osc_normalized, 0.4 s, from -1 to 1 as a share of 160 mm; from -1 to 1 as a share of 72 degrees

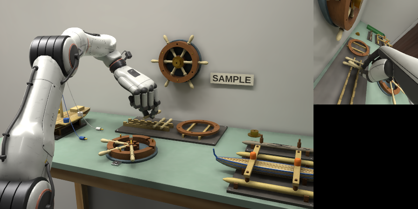R 714 19 71, 10 -5 -99, -21 -98 3, 0, tips 32 60 176, 31 87 178, 8 51 103, -13 47 96, -28 48 88. Base. Camera -350 -477 436, 89 38 -27, 38 -92 -3

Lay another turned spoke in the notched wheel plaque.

[-0.355, -0.124, 0.008, 0.032, -0.016, -0.354, 1.00, 0.000, 0.000, 0.000, 0.000, 0.000, 0.000, 0.000, 0.000, 0.000, 0.000, 0.000, 0.000, 0.000, 0.000, 0.000, 0.000, 0.000, 0.000]
